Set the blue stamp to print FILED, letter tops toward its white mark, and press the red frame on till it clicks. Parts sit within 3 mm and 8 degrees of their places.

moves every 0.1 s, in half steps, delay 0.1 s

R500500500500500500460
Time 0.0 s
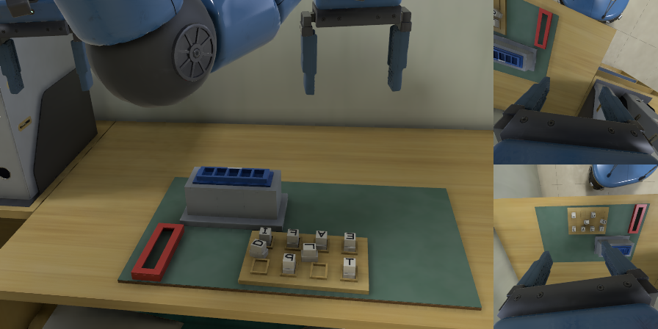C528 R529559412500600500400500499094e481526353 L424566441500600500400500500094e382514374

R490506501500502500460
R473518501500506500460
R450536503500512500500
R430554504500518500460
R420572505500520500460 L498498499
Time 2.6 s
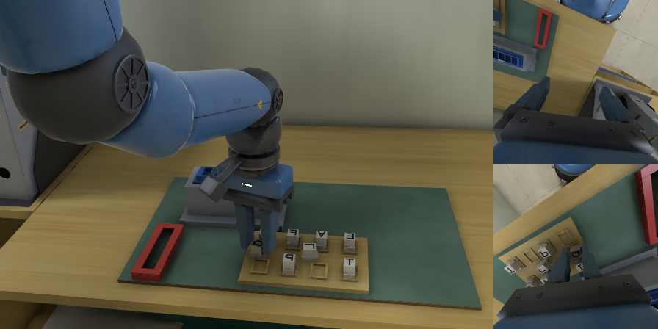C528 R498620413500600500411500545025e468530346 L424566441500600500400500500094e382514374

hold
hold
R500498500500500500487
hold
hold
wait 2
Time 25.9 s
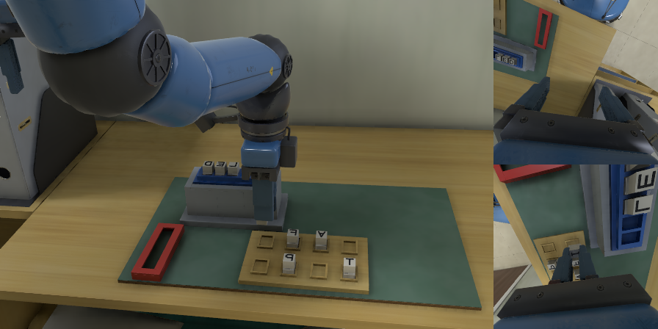C528 R501610424498600499517501599017e472528354 L424566441500600500400500500094e382514374

R479448579493500514500
R480470578494500513500
R483488566496498509500
R490502541497500505500
R494510520
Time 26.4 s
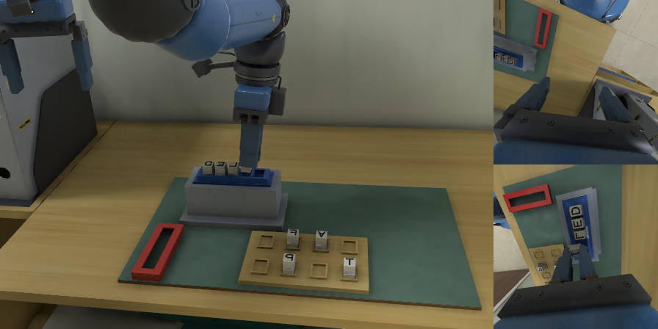C528 R495600443488599493515508599017e477519373 L424566441500600500400500500094e382514374

R497508508502500501500
hold
hold
hold
R498504499
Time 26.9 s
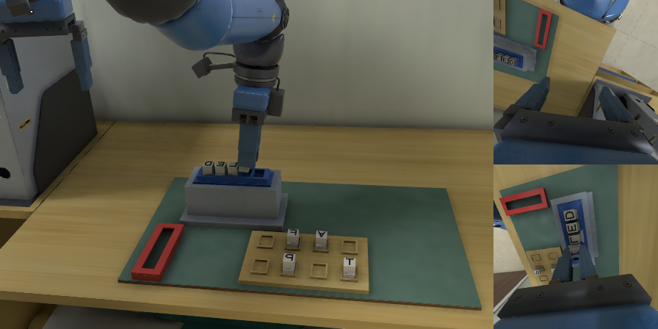C528 R495602445487599494515508599017e478516378 L424566441500600500400500500094e382514374

R498508499
R500506500
R500504500
R502502501
R505502503
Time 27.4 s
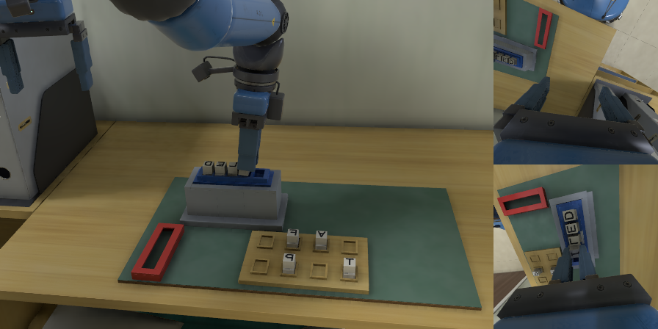C528 R495604445487599493515509598017e478515378 L424566441500600500400500500094e382514374

R503502502503500492500
R500506500507500486500
R497508498509500482500
R497508498508500484500
R497504498504500491500
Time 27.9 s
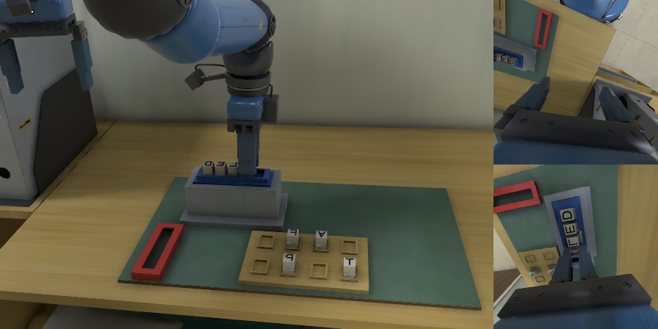C528 R495605445497600499516502599017e475518375 L424566441500600500400500500094e382514374

R500502500
hold
R500500500
R500500500500500500510
R498500499501500498508
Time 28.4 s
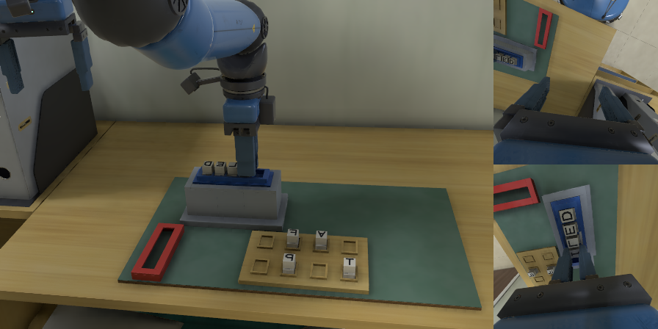C528 R495606445500600500516500599017e474519373 L424566441500600500400500500094e382514374

hold
hold
hold
hold
R500496500
R500482500
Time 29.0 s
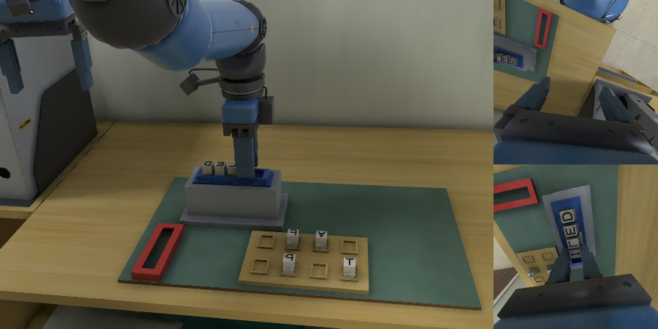C528 R495606445501600500516500599025e473520372 L424566441500600500400500500094e382514374

R503470495
R519472472
R535484447
R546506427
R553524420
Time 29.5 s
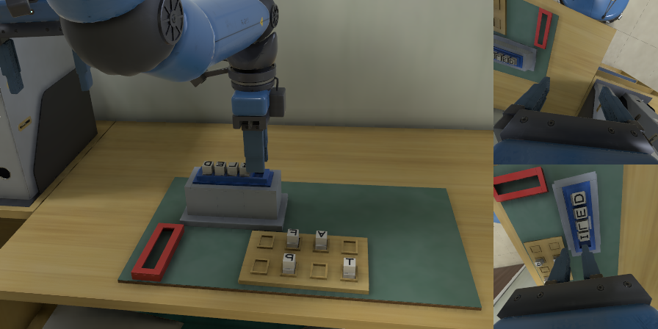C528 R500600437501600500516500599025e473523365 L424566441500600500400500500094e382514374

R550538425499502502500
R541542438
R527542456
R517542471
R510534485
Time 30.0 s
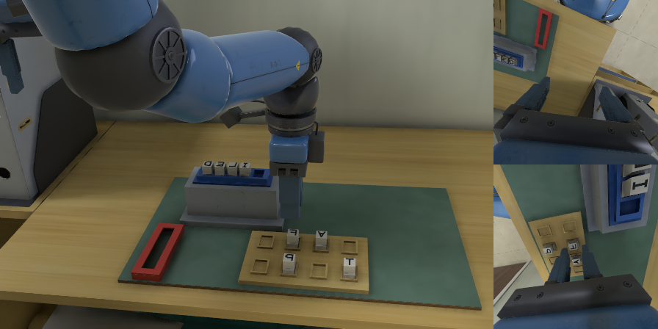C528 R511611420500600500516500599025e474527354 L424566441500600500400500500094e382514374

R504522493
R501512498
hold
hold
hold
R500506500
